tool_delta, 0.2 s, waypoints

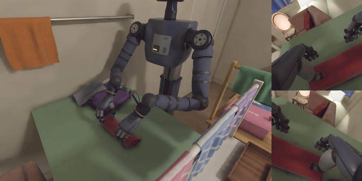R -142 568 607, 15 97 -19, -73 -1 -68, 50, tips 15 14 124, 21 79 126, 4 79 125, -13 79 122, -28 81 109. L -47 568 506, -18 97 17, 73 2 69, 50, tips 15 -15 124, 21 -79 125, 4 -79 125, -12 -79 121, -28 -81 110. Base. Camera 1441, 1 53 85, 100 -3 0

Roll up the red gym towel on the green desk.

R500500500500500500499t499500500i500500500m500499500r500500500l500500500 L500499500500500500499t500500500i500500500m500500500r500500500l500500500 B500500500
